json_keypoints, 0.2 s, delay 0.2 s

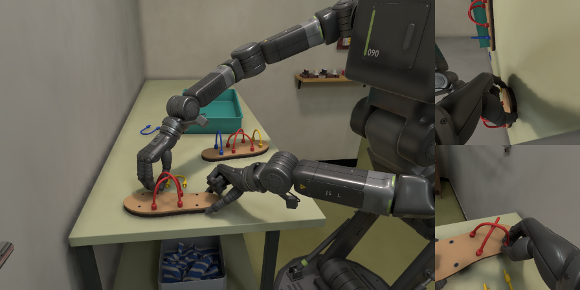R 641 -80 39, 5 22 -97, 89 44 14, 2, tips 17 40 124, 21 58 125, 3 55 125, -13 51 122, -27 53 109. L 523 -13 13, 76 -13 -64, 17 99 0, 37, tips 14 -13 124, 16 -85 126, 7 -45 62, -10 -43 56, -22 -41 51. Base. Camera 687 567 454, -28 -86 -42, -95 30 1
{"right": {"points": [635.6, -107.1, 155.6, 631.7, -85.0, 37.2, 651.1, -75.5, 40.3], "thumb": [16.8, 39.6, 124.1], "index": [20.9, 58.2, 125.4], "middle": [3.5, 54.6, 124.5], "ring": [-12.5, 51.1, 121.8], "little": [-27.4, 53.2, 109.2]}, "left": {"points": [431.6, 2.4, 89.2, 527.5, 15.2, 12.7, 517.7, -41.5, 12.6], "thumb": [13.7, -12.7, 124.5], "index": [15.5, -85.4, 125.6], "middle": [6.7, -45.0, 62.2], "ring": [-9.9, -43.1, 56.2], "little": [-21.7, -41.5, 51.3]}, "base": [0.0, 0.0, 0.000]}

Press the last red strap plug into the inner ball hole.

{"right": {"points": [637.4, -115.9, 153.9, 634.6, -91.6, 36.0, 652.3, -82.9, 39.0], "thumb": [15.5, 62.4, 114.2], "index": [20.3, 44.9, 120.4], "middle": [4.4, 46.0, 120.3], "ring": [-12.6, 51.1, 121.8], "little": [-27.4, 53.1, 109.2]}, "left": {"points": [430.1, 3.0, 88.8, 524.5, 8.8, 12.0, 517.4, -33.2, 11.9], "thumb": [18.8, -31.4, 121.6], "index": [16.0, -64.6, 123.6], "middle": [6.7, -45.0, 62.1], "ring": [-10.0, -43.3, 56.1], "little": [-21.2, -41.0, 51.6]}}
